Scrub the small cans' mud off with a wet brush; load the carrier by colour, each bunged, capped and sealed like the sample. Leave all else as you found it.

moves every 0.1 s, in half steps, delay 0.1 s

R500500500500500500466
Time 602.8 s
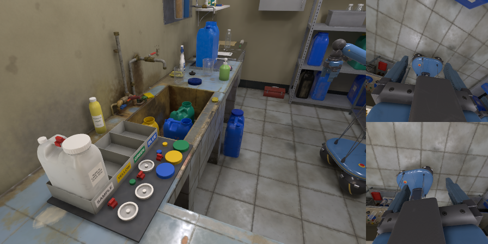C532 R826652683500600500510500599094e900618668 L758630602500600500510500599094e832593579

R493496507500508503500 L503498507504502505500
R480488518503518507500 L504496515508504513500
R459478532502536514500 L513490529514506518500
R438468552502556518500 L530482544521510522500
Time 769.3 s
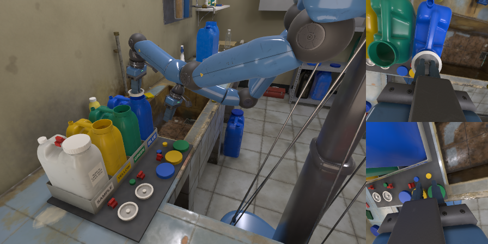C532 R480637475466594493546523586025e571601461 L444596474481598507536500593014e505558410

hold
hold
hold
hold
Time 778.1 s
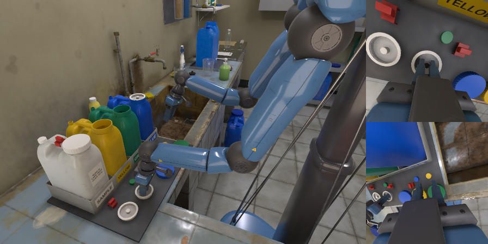C532 R480636475466594493546523586025e571601461 L459672390480598505527500596014e541605361

L496496499
L494482501
L494456505
L490430510502502501500
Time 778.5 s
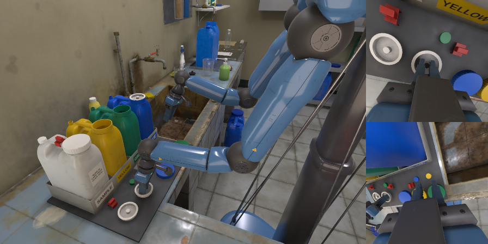C532 R480637476466594493546523586025e571601461 L459668390480598505527500596014e542605361

L485408521503502502500
L481396533504500501500
L476390544506500502500
L470390552508500503500
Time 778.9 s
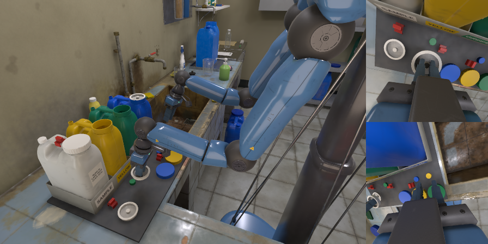C532 R480636475466594493546523586025e571601461 L457646396478597508528498596014e540604362

L469392557508500503500
L468394558508502503500
L467398560506502505500
L464400563506500505500
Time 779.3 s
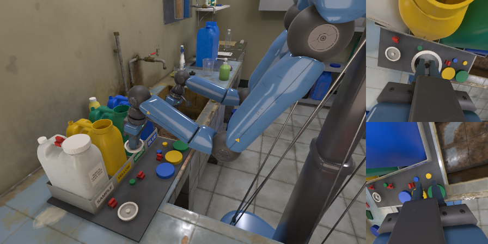C532 R480637476466594493546523586025e571601461 L451621408475596514529494596014e530600368

L462410566506500505500
L457422570504500505500
L453440575497502500500
L453456579492506497500
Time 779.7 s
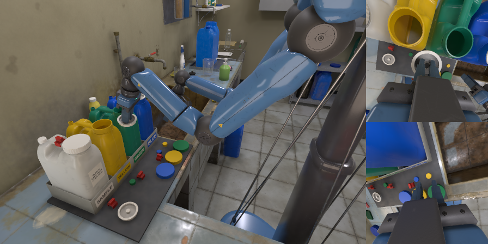C532 R480636475466594493546523586025e571601461 L443601423472594517529492595014e517591377

L453476582489508492500
L457494580485510489500
L467502560489510492500
L476506540494506495500
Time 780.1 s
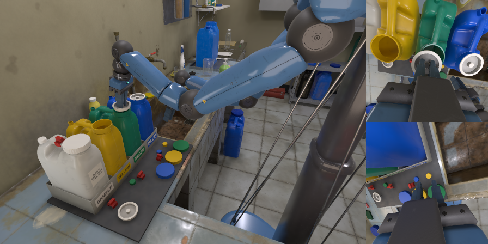C532 R480637476466594493546523586025e571601461 L435596441479597509534499594014e504575390

L487508518497504498500
hold
L494506498500500500500
hold
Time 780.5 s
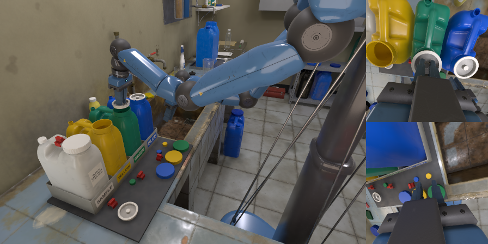C532 R480636476466594493546523586025e571601461 L433596444480598507537500593014e502569394

hold
L493510500
L494514498
L492522497
